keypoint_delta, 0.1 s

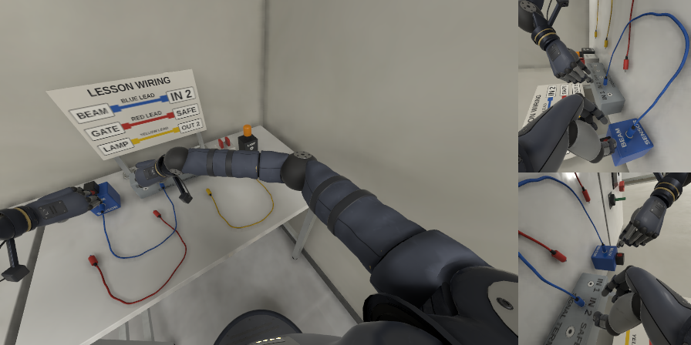R -359 444 414, -31 70 65, -90 0 -44, 17, tips 15 25 124, 15 69 126, 7 43 74, -10 41 65, -21 39 59. L -522 443 304, -40 67 63, -84 0 -54, 16, tips 15 -25 124, 15 -69 126, 6 -44 74, -10 -41 66, -22 -40 59. Base. Camera 552, 0 71 71, 100 0 0

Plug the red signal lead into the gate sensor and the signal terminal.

R501500498503500502495500498t500500501i500500500m500500500r500500500l500500500 L501500499496501498503500503t500500500i500500500m500500500r500500500l500500500 B500500500
